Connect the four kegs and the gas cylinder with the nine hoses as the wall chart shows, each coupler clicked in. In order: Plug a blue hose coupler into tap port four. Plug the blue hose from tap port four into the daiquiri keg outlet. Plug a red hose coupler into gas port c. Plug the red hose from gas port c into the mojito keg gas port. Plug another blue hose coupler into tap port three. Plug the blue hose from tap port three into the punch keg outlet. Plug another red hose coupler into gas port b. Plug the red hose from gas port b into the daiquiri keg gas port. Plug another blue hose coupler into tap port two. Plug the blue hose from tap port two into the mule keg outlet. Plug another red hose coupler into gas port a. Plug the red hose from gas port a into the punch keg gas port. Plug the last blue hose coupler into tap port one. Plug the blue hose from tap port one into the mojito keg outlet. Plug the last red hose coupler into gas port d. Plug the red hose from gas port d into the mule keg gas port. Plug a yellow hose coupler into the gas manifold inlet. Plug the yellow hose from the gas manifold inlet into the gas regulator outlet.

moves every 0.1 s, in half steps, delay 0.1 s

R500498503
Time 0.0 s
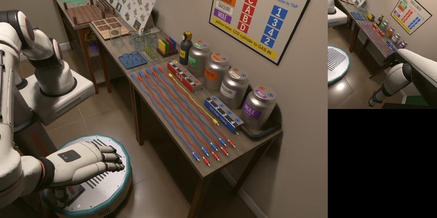C546 R449644319500600500560500580136t521485675i530648677m506649678r482650673l460647646e400568387

B499496496
B498486486
B496473473
B493461460
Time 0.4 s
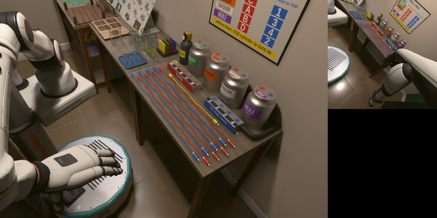C546 R448644312500600500563500577136t521485675i530648677m506649678r482650673l460647646e402568381

B491450449
B489443442
B488439438
B488441439
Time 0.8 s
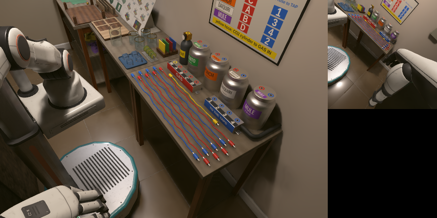C546 R441644282499600500576500565136t521485675i530648677m506649678r482650673l460647646e407568358

B489444442
B490450448
B492458456
B495469468
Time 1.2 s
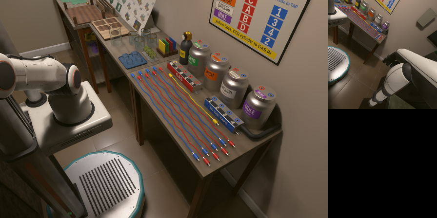C546 R430644255500600501585500553136t521484675i530648677m506649678r482650673l460647646e408568336

B497483482
hold
hold
hold
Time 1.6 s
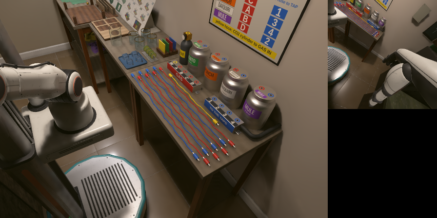C546 R427644251500600501587500550136t521484675i530648677m506649678r482650673l460647646e408568332

hold
hold
hold
hold
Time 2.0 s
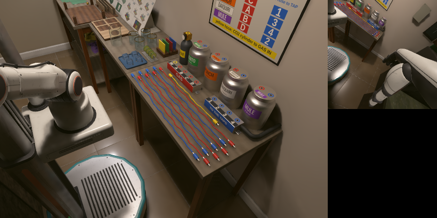C546 R427644250500600500587500550136t521484675i530648677m506649678r482650673l460647646e408568331

Rm500499500
Ri498500500m500483501r500491501l500499501
Ri495500500m500438481r500454496l502475509
Ri493500499m502419447r502414462l507431500
Ri494500499m503438436r503424433l510412463
Rm503475454r503460430l507440435
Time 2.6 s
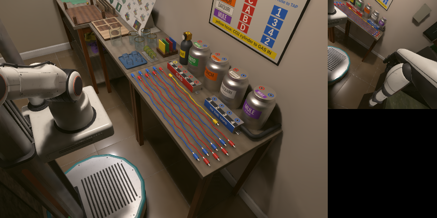C546 R427644250499600500587500550105t521484675i524648676m507573642r484577652l465595653e408568331

Rm501495481r501492460l502480443
Rm501499491r501499487l500500473
Rm500500494r500500497l501500496
Rr500500498l501500497
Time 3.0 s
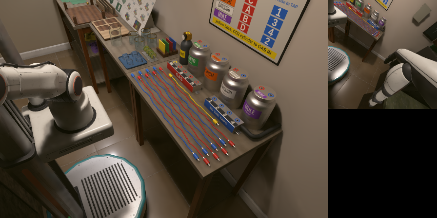C546 R427644250500600500587500550099t521484675i522648676m509561608r486557596l469555588e408568331

Rr500500498
hold
hold
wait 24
R507468512497502500500t500503501i500489502
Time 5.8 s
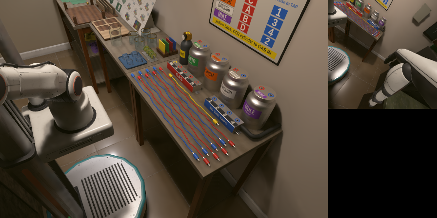C546 R427644250500600500587500550100t521484675i522648676m509562606r486557594l470555585e408568331

R517442525493506498500t500509501i500484502
R533440548499520493500t500511501i500483501
R547460568512536486500t500511500i500487500
R555484574521548481500t500512500i500487500
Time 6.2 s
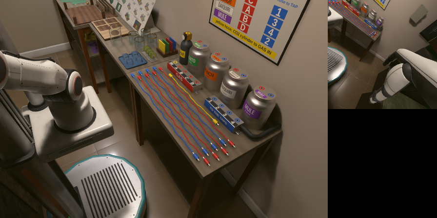C546 R432635257503600500591498541080t522494677i522630678m509562606r486557594l470555585e408556343

R556504573527552479500t500513500i500486500
R552518571531554481500t500513500i500487497
R551522570532556482500t500512500i500487489
R551524570532560482500t500512500i501488481
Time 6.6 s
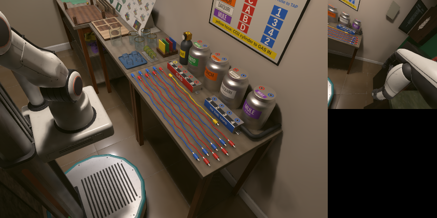C546 R445636273519597515598481500056t522510677i522613676m509562606r486557594l470555585e408547357

R550526568533560484500t500510497i502489483
R549530571533560486500t500510491i502490490
R551530570532562489500t501510483i502489497
R553528573532562492500t501510481i500494499
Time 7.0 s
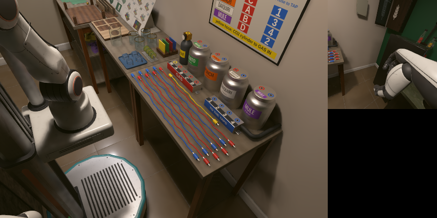C546 R457642288538589525585477453034t522524671i524597657m509562606r486557594l470555585e410540373

R555528574532560495500t501510487i500496500
R552530574530556496500t501510494i500498500
R551528570526552497500t501509499
R554512554517546499500
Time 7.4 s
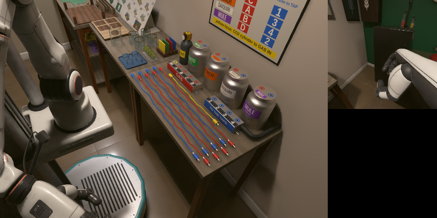C546 R469648303553581525555489417018t523537655i524592657m509561606r486557594l470555585e412536393

R557488536509540498500t500497499i500498499r500500499l500500499
R563452511501534494500t500499499i501494498m500500497r500501497l500501497
R569424496495530491500t501502500i500499500m500501500r500501500l500500499
R574408500493526488500t500504499i500497499m500500499r500501500l501500499
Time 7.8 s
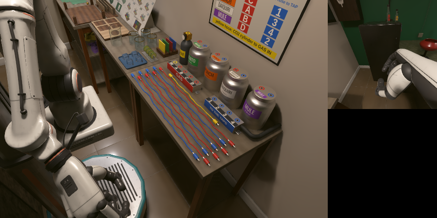C546 R483642307562578513528493404015t524539654i525588655m509561604r486557592l469556583e409536411

R575404514493522482500t500503501i499503501m500500502r500500502l501499501
R578408533497518480500m500500501
R580420549501514482500l500500501
R580458564508510488500
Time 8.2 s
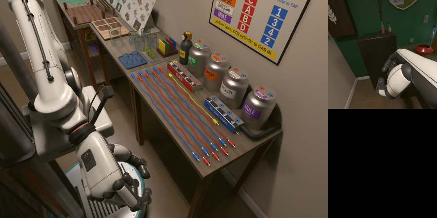C546 R500623311572570500511488401013t524542655i525591656m509561605r486557594l470555584e397540422

R573504572516508495500
R566544575521508501500
R556572573523506510500
R544588570521504514500
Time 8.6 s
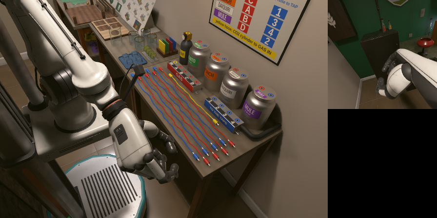C546 R515626326573568502503500400013t524542655i524591656m509562605r486557594l470555585e393539414

R535600572519504518500
R521600571519506521500
R509600572519508521500
R498602574518512522500
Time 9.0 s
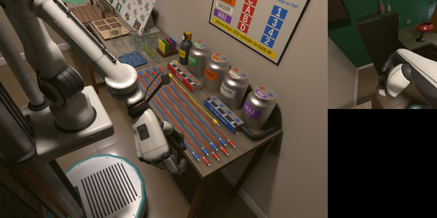C546 R521647342564576509496515401013t524542655i524591656m509562605r486557594l470555585e402536404

R488602574514514524500
R479594573511514527500
R479590573510518528500
R508570573506526523500
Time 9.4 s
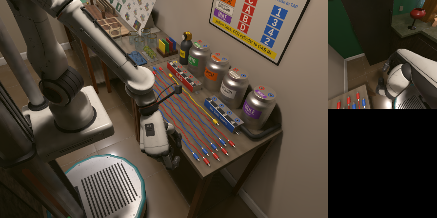C546 R517668358551586509480522404013t524542655i524591656m509562605r486557594l470555585e418536399

R540548573501530520500
R557542575498534517500
R560546575496538514500
R555554569494538512500
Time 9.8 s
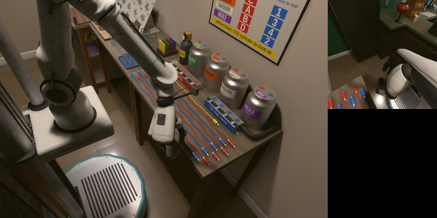C546 R524680373539592496454516413013t524542655i524591656m509562605r486557594l470555585e446542403

R550560562495538509500
R541566551495540509500
R533574541495540509500
R527578530495538507500
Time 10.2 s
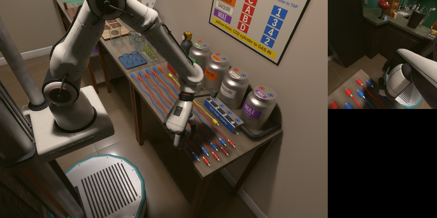C546 R534693385528594479428506431013t524542655i524591656m509562605r486557594l470555585e471559412

R517576517495534507500
R507558505497526505500
R503532497
hold
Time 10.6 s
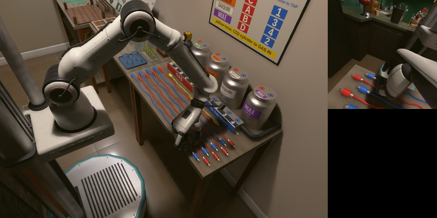C546 R536708388516594469414498449013t524542655i524591656m509562605r486557594l470555585e484574415

R500496497503500497500
R499498498
hold
hold
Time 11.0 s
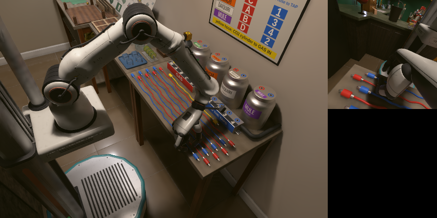C546 R536708388517594470414500449013t524542655i524591656m509562605r486557594l470555585e483574414

hold
R499496498
hold
R499496498
R499498498
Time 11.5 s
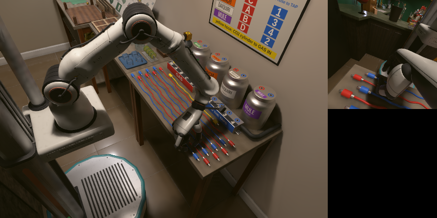C546 R536708388517594470414500449013t524542655i524591656m509562605r486557594l470555585e483573414

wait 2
R502500496500500497500
R504500492503500495500
R502502490505500493500
R502502490505500493500
